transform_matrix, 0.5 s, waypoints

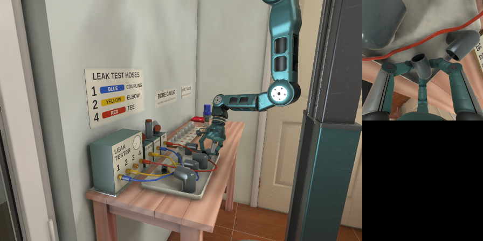R 307 -61 831, 26 -16 -95, 23 -95 22, 25, tips 0 -20 151, 18 11 151, -18 11 151. Base. Camera 148 839 1211, 30 -92 -24, -95 -31 1
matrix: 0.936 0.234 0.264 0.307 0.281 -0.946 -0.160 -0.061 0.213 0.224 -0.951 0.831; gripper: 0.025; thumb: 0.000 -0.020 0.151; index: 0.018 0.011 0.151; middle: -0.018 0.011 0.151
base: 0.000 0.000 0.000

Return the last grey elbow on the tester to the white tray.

matrix: 0.936 0.233 0.264 0.307 0.281 -0.946 -0.160 -0.061 0.213 0.224 -0.951 0.831; gripper: 0.030; thumb: 0.000 -0.022 0.152; index: 0.021 0.012 0.152; middle: -0.021 0.012 0.152
